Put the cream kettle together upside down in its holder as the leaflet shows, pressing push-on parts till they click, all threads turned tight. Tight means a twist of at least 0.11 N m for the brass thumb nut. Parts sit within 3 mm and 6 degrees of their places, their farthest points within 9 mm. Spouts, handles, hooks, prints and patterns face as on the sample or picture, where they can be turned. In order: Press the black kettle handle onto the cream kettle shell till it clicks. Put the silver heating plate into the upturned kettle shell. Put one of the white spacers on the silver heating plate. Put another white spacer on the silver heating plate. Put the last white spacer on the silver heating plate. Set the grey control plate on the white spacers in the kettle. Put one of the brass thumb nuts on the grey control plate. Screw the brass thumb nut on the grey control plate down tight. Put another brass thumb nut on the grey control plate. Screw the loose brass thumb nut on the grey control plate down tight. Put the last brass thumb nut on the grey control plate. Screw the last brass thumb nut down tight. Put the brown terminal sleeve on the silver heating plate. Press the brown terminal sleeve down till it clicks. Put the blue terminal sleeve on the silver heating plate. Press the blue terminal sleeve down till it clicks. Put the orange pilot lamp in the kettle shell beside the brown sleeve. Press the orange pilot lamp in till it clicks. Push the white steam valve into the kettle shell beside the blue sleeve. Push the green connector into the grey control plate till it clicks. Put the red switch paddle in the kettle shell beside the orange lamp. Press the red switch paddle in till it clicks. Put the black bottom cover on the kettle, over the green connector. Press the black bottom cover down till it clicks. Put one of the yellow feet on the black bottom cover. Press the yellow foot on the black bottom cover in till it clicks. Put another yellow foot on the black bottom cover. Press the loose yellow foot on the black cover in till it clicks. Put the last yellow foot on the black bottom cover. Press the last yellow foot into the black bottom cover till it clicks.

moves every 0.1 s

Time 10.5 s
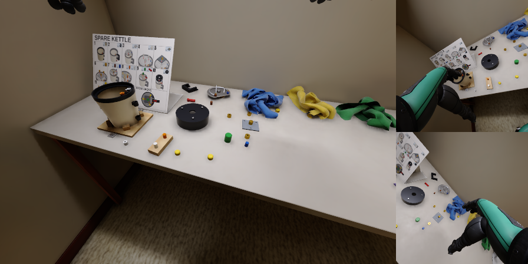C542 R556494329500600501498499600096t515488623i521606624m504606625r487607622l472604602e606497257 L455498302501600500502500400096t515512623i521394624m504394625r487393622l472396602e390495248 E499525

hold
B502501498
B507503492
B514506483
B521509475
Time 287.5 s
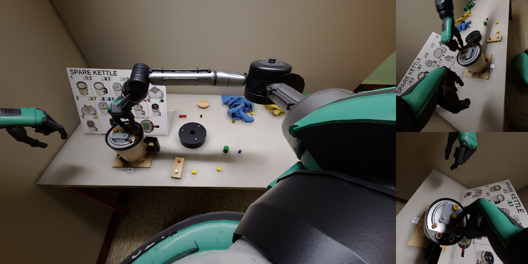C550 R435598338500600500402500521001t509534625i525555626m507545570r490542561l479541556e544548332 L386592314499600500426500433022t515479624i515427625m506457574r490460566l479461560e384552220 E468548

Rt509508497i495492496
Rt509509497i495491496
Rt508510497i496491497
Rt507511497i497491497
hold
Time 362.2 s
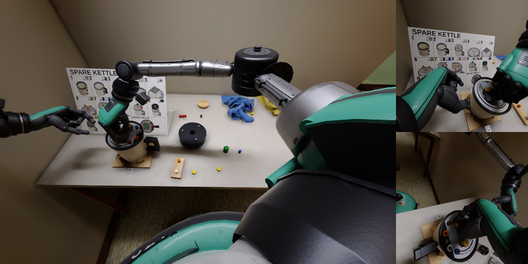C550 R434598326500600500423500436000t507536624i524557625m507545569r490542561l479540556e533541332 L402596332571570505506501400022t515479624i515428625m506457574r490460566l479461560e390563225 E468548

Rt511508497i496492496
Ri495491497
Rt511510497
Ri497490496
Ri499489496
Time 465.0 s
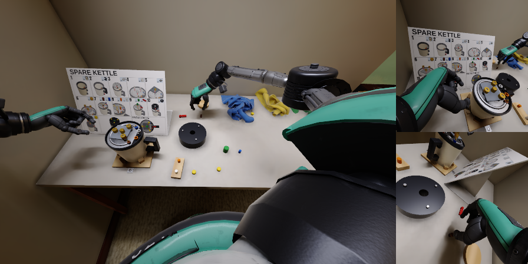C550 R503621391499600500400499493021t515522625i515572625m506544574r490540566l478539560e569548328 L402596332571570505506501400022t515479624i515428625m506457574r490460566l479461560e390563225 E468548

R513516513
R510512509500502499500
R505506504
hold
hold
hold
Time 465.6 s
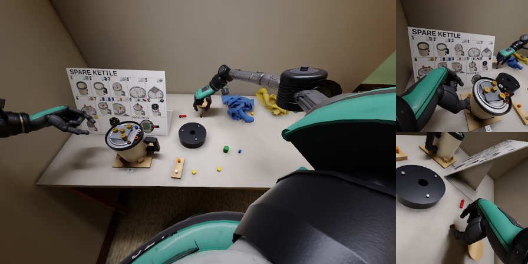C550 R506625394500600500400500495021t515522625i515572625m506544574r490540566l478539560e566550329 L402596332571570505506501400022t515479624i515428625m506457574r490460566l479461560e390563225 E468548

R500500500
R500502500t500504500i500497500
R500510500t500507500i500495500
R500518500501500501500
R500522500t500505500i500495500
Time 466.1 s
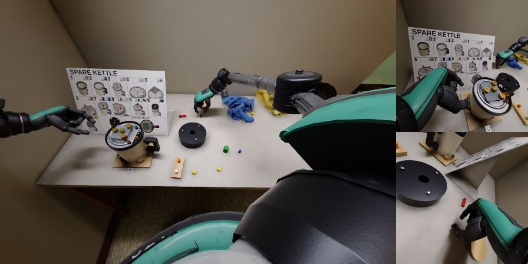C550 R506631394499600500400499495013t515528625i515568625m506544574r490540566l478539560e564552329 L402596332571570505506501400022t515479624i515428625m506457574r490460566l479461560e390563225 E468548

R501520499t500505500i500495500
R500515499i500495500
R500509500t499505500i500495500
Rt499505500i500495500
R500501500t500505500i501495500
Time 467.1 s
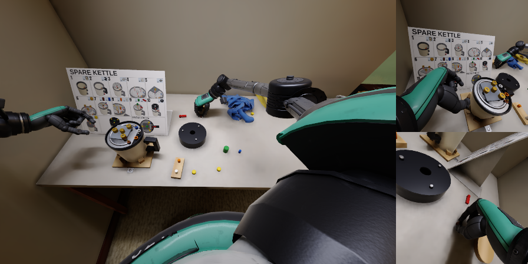C550 R506636394499600500400499495000t515537624i516559625m506544572r490540564l479539558e561556328 L402596332571570505506501400022t515479624i515428625m506457574r490460566l479461560e390563225 E468548

Ri501490497m500500497r500500497l501500497
Rm500500497r500500497l501500497
Rm500500497r500500497
R500498499
R499494498m500500497r500500497l500500498
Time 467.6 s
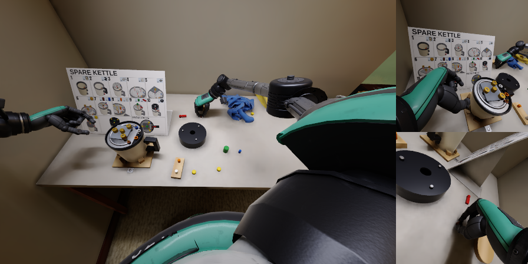C550 R506636394499600500400499495000t515537624i516559626m506544569r491540560l480539554e561556328 L402596332571570505506501400022t515479624i515428625m506457574r490460566l479461560e390563225 E468548

R497487497
R491481492500499500500
R486476486500497500500m500500497r499501498l500501499
R479470479500496500500
R476466474500496500500e517479500
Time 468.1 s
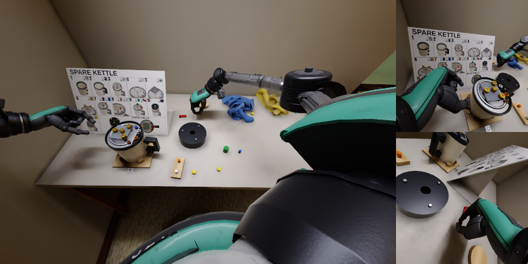C550 R499624387499600501400499491000t515537624i516559626m506544565r490540557l479540552e568550328 L402596332571570505506501400022t515479624i515428625m506457574r490460566l479461560e390563225 E468548

R473463472500496500500m500501498r500501499l500501499
R472463471500496501500
R471463470499495501500
R472463471499495500500r500502499l500501499
R471463471499495500500
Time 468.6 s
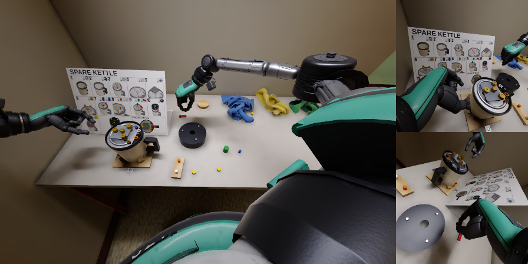C550 R485605372499600501401500483000t515537624i516559626m507545563r490542556l478542551e573542328 L402596332571570505506501400022t515479624i515428625m506457574r490460566l479461560e390563225 E468548

R471465470500495500500e497486503
R469469467500495500500e493487504
R467476465500494500500e489491505
R464485462499494500500e484495506
R463494461499494500500e480498507
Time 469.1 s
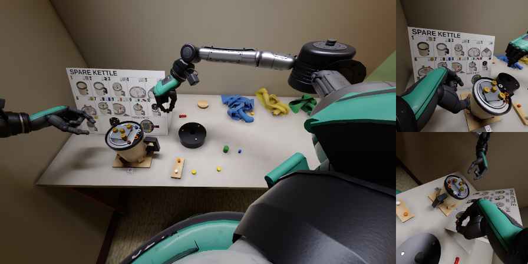C550 R468593354500600501404500473000t515537624i516559626m507545563r490543556l478542551e569536330 L402596332571570505506501400022t515479624i515428625m506457574r490460566l479461560e390563225 E468548

R462497461499494500500e477499507
R462499461500494500500e473499507
R462500460500494501500e472500506
R463502461500494501500e470500505
R467504465500494500500
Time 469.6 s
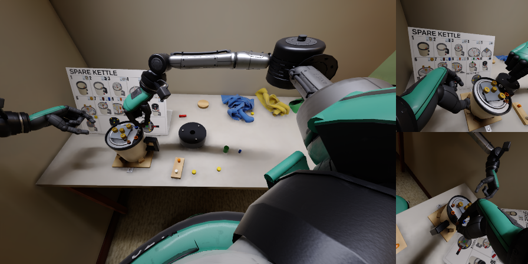C550 R449593333500600501407500463000t515537624i516559626m507545563r490543556l478542551e555536333 L402596332571570505506501400022t515479624i515428625m506457574r490460566l479461560e390563225 E468548

R472504470500495500500
R477505476500496501500
R482504481500497501500
R487503486
R492502491500499500500
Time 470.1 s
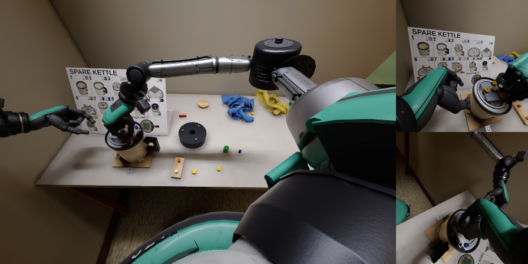C550 R439596323499600501409500458000t515537624i516559626m507545563r490543556l478542551e544537334 L402596332571570505506501400022t515479624i515428625m506457574r490460566l479461560e390563225 E468548

R496501496
hold
hold
hold
R501500500500500501500
R502501500499500502500
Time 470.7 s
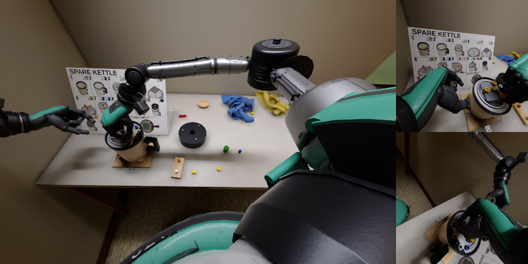C550 R439596322499600501410499457000t515537624i516559626m507545563r490543556l478542551e543537334 L402596332571570505506501400022t515479624i515428625m506457574r490460566l479461560e390563225 E468548

R502503500498500502500
R501505500
R500506501
R500505500
R500505500
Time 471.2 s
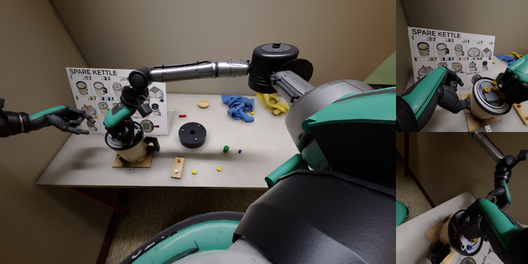C550 R439598322497600499410497457000t515537624i516559626m507545563r490543556l478542551e544539334 L402596332571570505506501400022t515479624i515428625m506457574r490460566l479461560e390563225 E468548

R500506500
R501505500
hold
R500500500
hold
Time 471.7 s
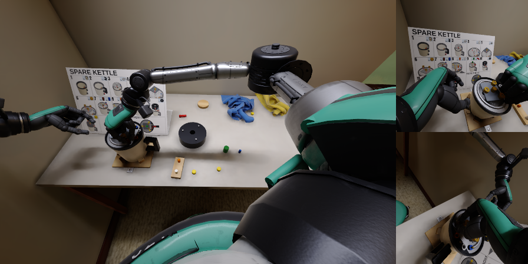C550 R439599323497600499410497457000t515537624i516559626m507545563r490543556l478542551e544540334 L402596332571570505506501400022t515479624i515428625m506457574r490460566l479461560e390563225 E468548

hold
hold
hold
hold
R500500499t501506499i501493498
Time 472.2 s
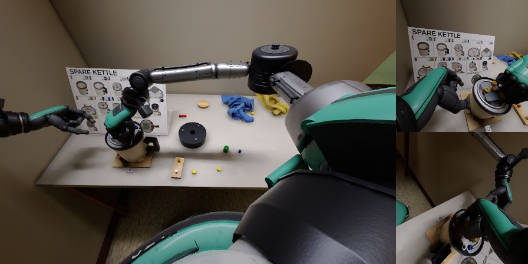C550 R439599323497600499410497457000t515537624i516559626m507545563r490543556l478542551e544540334 L402596332571570505506501400022t515479624i515428625m506457574r490460566l479461560e390563225 E468548

R501499499t500501500i500499500
Rt500499500i500501500
R500498500i500502500
R500493500t500498500i500502500
R500488500500500499500t500497500i499502500
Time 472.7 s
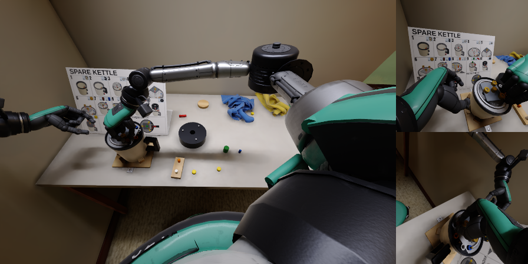C550 R439597322497600499410497457004t514534625i516561626m507545563r490543556l478542551e544540334 L402596332571570505506501400022t515479624i515428625m506457574r490460566l479461560e390563225 E468548

R500488500501500498500t500495500i499503500m500499503r500499502l500499502
R499491500502500498500t501496500r500499504l500499503
R499495500501500498500m500499507r500497505l501498506
Rm500500505r500499506l501499503
Rm500500503
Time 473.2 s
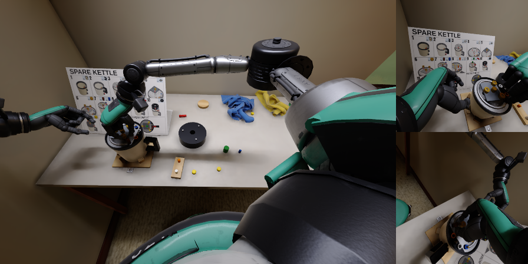C550 R439594322501600500410501457009t515530625i515564626m507544570r490540562l479540556e543537334 L402596332571570505506501400022t515479624i515428625m506457574r490460566l479461560e390563225 E468548

Rm500500502r500500504l500500502
Rt500504500i501495500m500500505r500500503l500499504
R499500499t500506500i501493500
R499501500500500501500i501492500
R499502500t500505500i501492500
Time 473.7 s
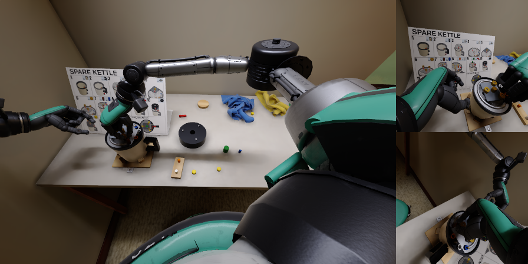C550 R439595323500600500410500457000t515536625i516557626m507544574r490540566l478539559e543538334 L402596332571570505506501400022t515479624i515428625m506457574r490460566l479461560e390563225 E468548

R500504500t500505500i501493499
R500506499t500505500i501494499
R501508500t500505500
R501509500t500503499i500496499m500500499
R501513500t501504498i501495498m500500497r500500498l501501498
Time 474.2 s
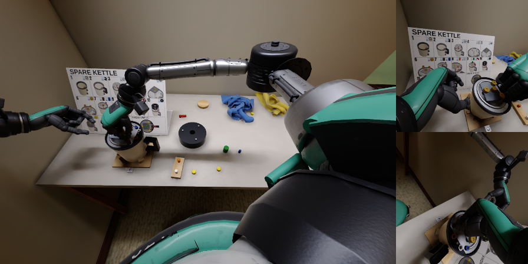C550 R438596323499600500409499458000t515539625i517551626m507544574r490540566l478539559e542539334 L402596332571570505506501400022t515479624i515428625m506457574r490460566l479461560e390563225 E468548

R501517500t501504498r500500497
R502519500m500500497l501500497
R502518501m500500497r500500497l500500498
hold
R503511500
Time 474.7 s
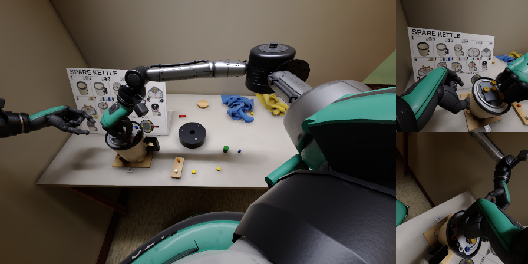C550 R437597323498600500409498458000t512535625i517550625m507544569r490540562l479540556e542540334 L402596332571570505506501400022t515479624i515428625m506457574r490460566l479461560e390563226 E468548

R503505500
R503500501
R503495501m500500499r500501499l500500499e501493501
R502490500e501491501
R501487499t502504499
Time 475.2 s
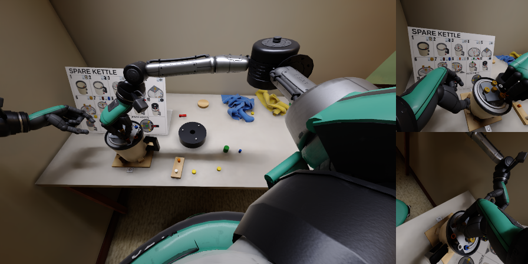C550 R439594322500600500410500457000t514539624i517550625m507544568r490541561l479540555e543537334 L402596332571570505506501400022t515479624i515428625m506457574r490460566l479461560e390563225 E468548

R500489499i500497499
hold
hold
hold
hold
R508500501
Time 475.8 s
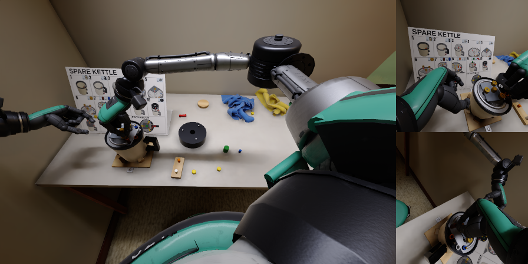C550 R439592322500600500410500457000t514539624i517551625m507544568r490541561l479540555e543536334 L402596332571570505506501400022t515479624i515428625m506457574r490460566l479461560e390563225 E468548

R517500502t501499500i500503501m500500501r499500501l500500501
R528504504500501500500t501489500i499514501m500499504r499500502l500500502
R535508504t501483500i498520500m499500505r500501503l500499504
R543512505500501500500t500484500i498518499m499500505r500500502
R548514505500501500500t500491500m500500502r500500502l500500502
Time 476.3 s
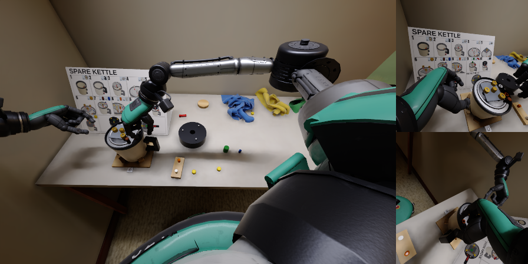C550 R456596324499600501409499459019t515523624i515570625m506544574r490542564l478539559e558537333 L402596332571570505506501400022t515479624i515428625m506457574r490460566l479461560e390563225 E468548

R551516506500502499500i500504500m500500501l501500501e546500488
R551515506r500499501
R551515506499502500500r500499501
R551516505
R551515506500501499500r500499501
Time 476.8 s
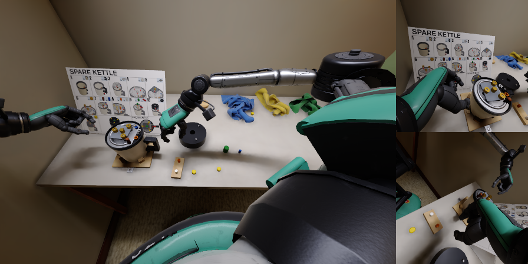C550 R482604328499600500408499462022t515521624i515572625m506544574r490540565l479539560e582539324 L402596332571570505506501400022t515479624i515428625m506457574r490460566l479461560e390563225 E468548

R550515506500501499500r500500501
R550515505500502499500
R551515505
R551515506500502500500
R551516506
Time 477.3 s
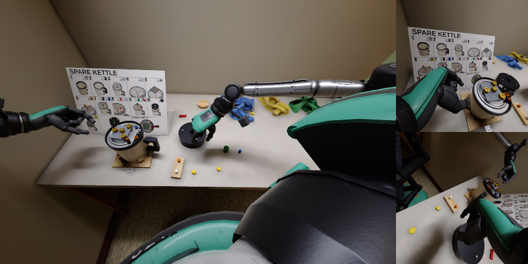C550 R508612331499600501406499465022t515521624i515572625m506544574r490540566l479539560e600537310 L402596332571570505506501400022t515479624i515428625m506457574r490460566l479461560e390563225 E468548

R550516506499501499500
R550515506499501499500
R550515506500502499500
R551515506
R548514506500502500500e512496480
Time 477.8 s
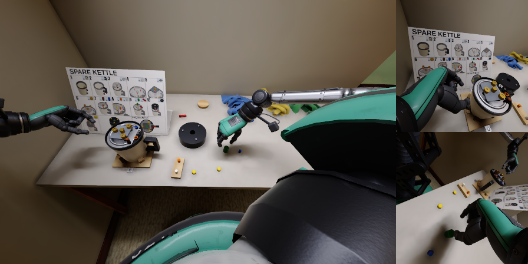C550 R534620334500600500406500467022t515521624i515572625m506544574r490540566l479539560e609532298 L402596332571570505506501400022t515479624i515428625m506457574r490460566l479461560e390563225 E468548

R543513505e510499483
R536511504
R530508503500501499500
R523507502
R516505502
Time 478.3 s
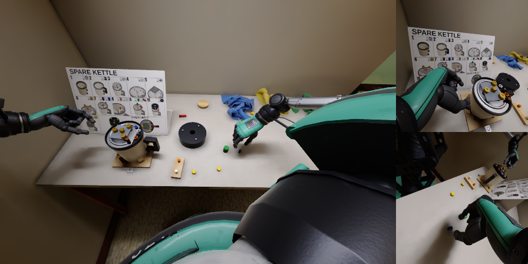C550 R550625337499600500405500469022t515521624i515572625m506544574r490540566l479539560e612531291 L402596332571570505506501400022t515479624i515428625m506457574r490460566l479461560e390563225 E468548

R509503501
hold
hold
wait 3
R499500500
hold
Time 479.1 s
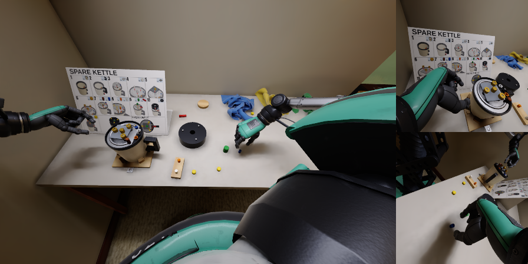C550 R552626337500600500405500469022t515521624i515572625m506544574r490540566l479539560e613531291 L402596332571570505506501400022t515479624i515428625m506457574r490460566l479461560e390563225 E468548

hold
R500499500
hold
R500501500t500503500i499498500
R500510499t500505500i499495500
R500518498i500495500
R500521499t500504500i500495500
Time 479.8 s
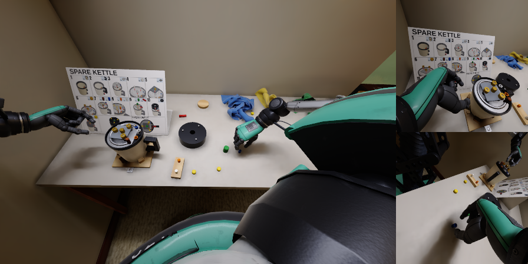C550 R551631336500600500405500469015t515526624i515568625m506544574r490540566l479539560e612532293 L402596332571570505506501400022t515479624i515428625m506457574r490460566l479461560e390563225 E468548

R501520499t500504500i500495500
R500515500t500504500i500495500
R500509500t500504500i500494500
R500504500t500504500i501494500
Rt500504500i501494500
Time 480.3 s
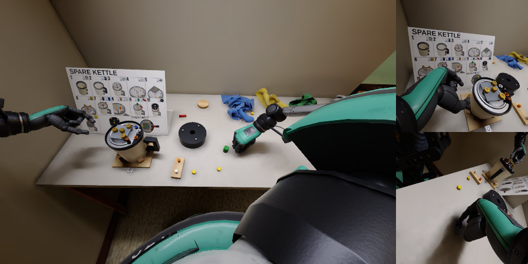C550 R551636336500600500405500469005t515532624i516560626m506544574r490540566l479539560e610533296 L402596332571570505506501400022t515479624i515428625m506457574r490460566l479461560e390563225 E468548

R500500500500501501500t500504500i501494500
R500499500t500504500i501494500
R500499500500500500500t500501499i500497499
Rt501506498i501494497m500500499r500500499l500500499
Rt501510497i501490496m500500497r500500497l500500497
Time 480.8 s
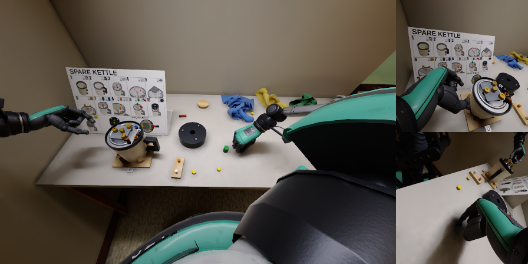C550 R551636336499600500405499469002t515533624i516556625m506544574r490540566l479539559e610533296 L402596332571570505506501400022t515479624i515428625m506457574r490460566l479461560e390563225 E468548

Rt501511497l501500497
Rm500500497r500500497
Rm500500497r500500497l501501497
R500499500m500500497
R500493500m500500497r500500497l500500498
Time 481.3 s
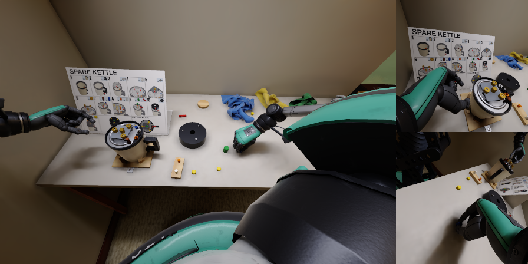C550 R551636336499600500405499469001t515534624i516556625m506544569r490540561l479540555e610533296 L402596332571570505506501400022t515479624i515428625m506457574r490460566l479461560e390563225 E468548

R500485500m500500497r500500497l500500498
R500475500
R499467499m500500497r500501497l500501498
R495458500500501500500
R487453500500503500500m500500497l500501499
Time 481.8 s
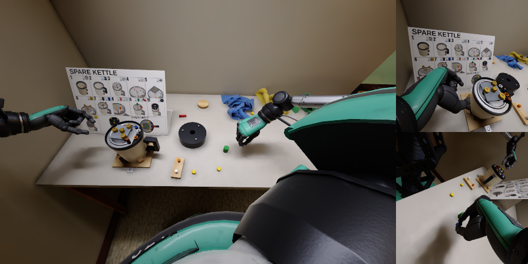C550 R550620336499600500405499470001t515534624i516556625m506544565r490541557l479540552e613530289 L402596332571570505506501400022t515479624i515428625m506457574r490460566l479461560e390563225 E468548

R471459501499507500500
R456471502499510500500m500501498r499501499l500501499
R447482503500512500500
R444488503500513501500
R443490502500514501500r500502499
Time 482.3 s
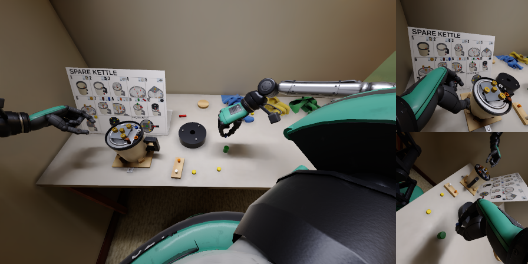C550 R526608337499600500401499489002t515534624i516556625m506545563r490542556l478541551e612529292 L402596332571570505506501400022t515479624i515428625m506457574r490460566l479461560e390563225 E468548

R442491502500514501500
R442490502500514500500
R442490502500514500500
R443490502500514501500
R443491502500514501500e468511535
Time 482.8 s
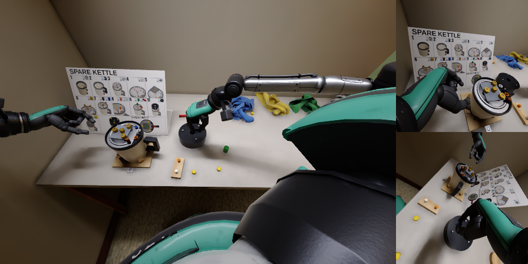C550 R497603338499600499401499513002t515534624i516556625m506545563r490543555l478542551e601536309 L402596332571570505506501400022t515479624i515428625m506457574r490460566l479461560e390563225 E468548

R443491502500514500500
R443490503501514500500
R443491503501514500500
R443491503501514500500
R443490503500514500500
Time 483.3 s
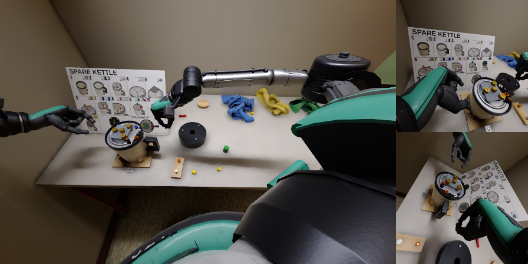C550 R467598339500600500407500537002t515534624i516556625m506545563r490543555l478542551e578541326 L402596332571570505506501400022t515479624i515428625m506457574r490460566l479461560e390563225 E468548

R445491502500514500500
R450492502501513500500e448502515
R457493502501511500500
R465495502500509500500
R473498501500507500500
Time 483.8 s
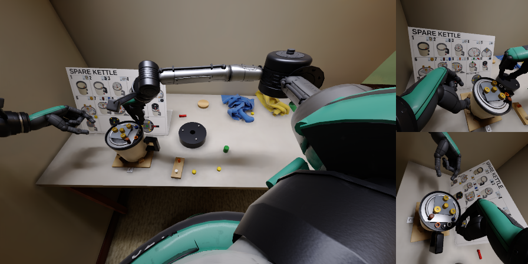C550 R444594340500600500416500554002t515534624i516556625m506545563r490543555l478542551e553542333 L402596332571570505506501400022t515479624i515428625m506457574r490460566l479461560e390563225 E468548

R483501501
R490504500501502501500
hold
R499502500500501500500
hold
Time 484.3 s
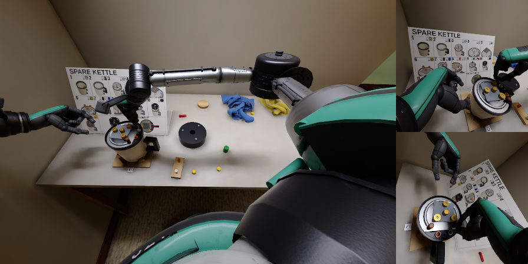C550 R440595340499600500418500557002t515534624i516556625m506545563r490543555l478542551e547544333 L402596332571570505506501400022t515479624i515428625m506457574r490460566l479461560e390563225 E468548

R500499500
hold
hold
R501500500
hold
R501499500
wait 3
R500501500
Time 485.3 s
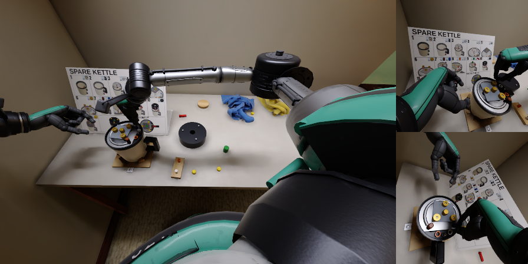C550 R441595340499600500418499557002t515534624i516556625m506545563r490543555l478542551e547543333 L402596332571570505506501400022t515479624i515428625m506457574r490460566l479461560e390563225 E468548

R499502500
R499503500
R499503500
R500504500
R500505500
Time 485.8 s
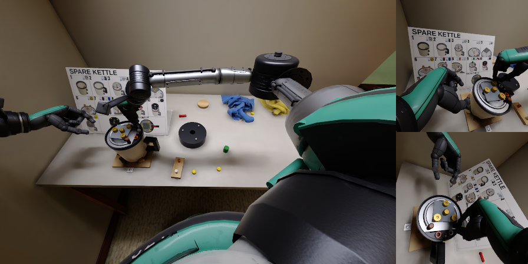C550 R440596340499600500418500557002t515534624i516556625m506545563r490543555l478542551e546544333 L402596332571570505506501400022t515479624i515428625m506457574r490460566l479461560e390563225 E468548

R501505500
R500505500t500510497
R500505500
R500506500
hold
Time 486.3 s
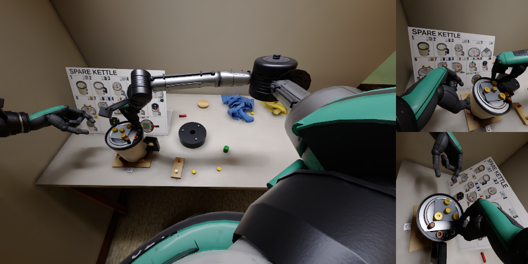C550 R440599340499600500418500557002t515534624i516556626m506545563r490543555l478542551e546545333 L402596332571570505506501400022t515479624i515428625m506457574r490460566l479461560e390563225 E468548

R501502499
hold
hold
R500500500
hold
hold
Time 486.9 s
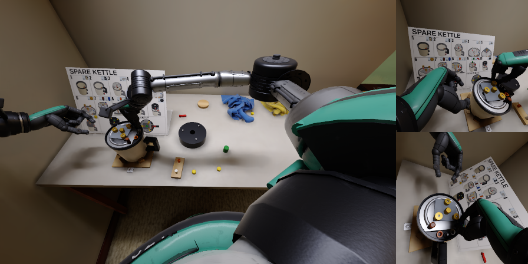C550 R440599340499600500418499557002t515535624i516556626m506545563r490543555l478542551e546546333 L402596332571570505506501400022t515479624i515428625m506457574r490460566l479461560e390563225 E468548

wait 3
Rt501508498
Rt501504499i501496499
R501499500t500499500i500501500
hold
R500498500t500498500i500501500
